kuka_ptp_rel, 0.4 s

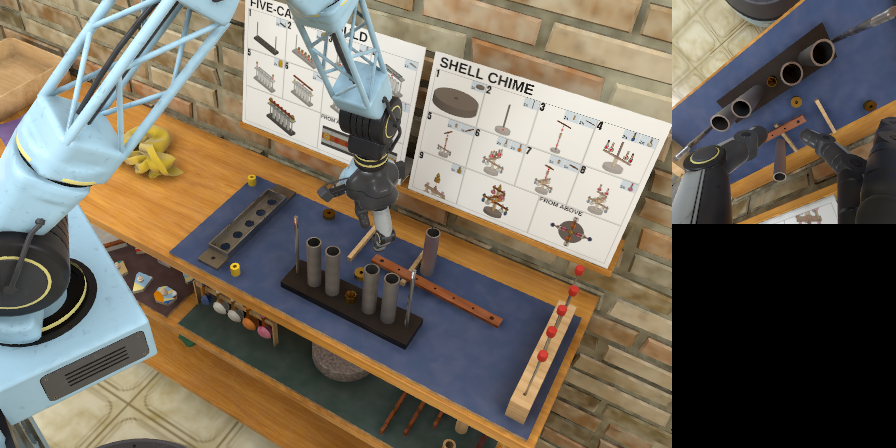R joints 17 37 20 118 -29 25 -51, 659 -5 184, 7 0 -100, 23 97 1, 43, tips 0 -34 176, 30 122 159, 0 32 178, -30 124 158. Torso joints 594. Camera 79 -702 1078, 42 58 -70, 82 -57 1

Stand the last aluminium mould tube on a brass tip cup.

PTP_REL {A1 4.62, A2 3.81, A3 4.59, A4 -5.75, A5 -4.42, A6 1.82, A7 -13.90}
SET_index({index_x 0.0, index_y 1.4, index_z -0.7})
SET_ring({ring_x 0.0, ring_y 1.2, ring_z -1.2})
